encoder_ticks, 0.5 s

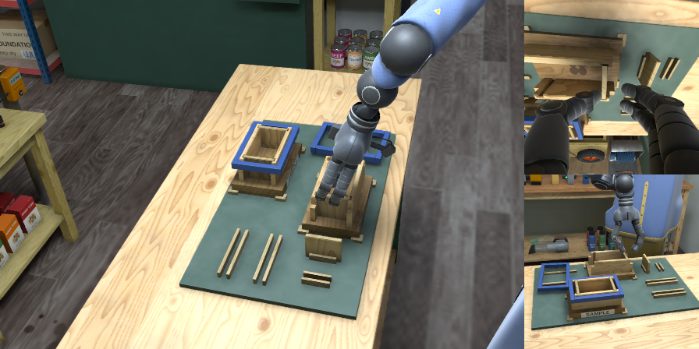R joints 131 15 -110 125 -52 10 76, 590 129 137, 23 23 -94, -60 80 5, 31, tips 0 -28 176, 15 25 178, -15 25 178. Torso joints 482. Base. Camera -163 812 993, 65 -44 -62, -60 -79 -7
3541,2221,800,3475,1453,2160,2917,31,0,-28,176,15,25,178,-15,25,178,482,0,0,2048

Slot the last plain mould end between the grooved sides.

3539,2127,845,3472,1442,2148,3020,34,0,-29,176,15,27,178,-15,28,178,482,0,0,2048
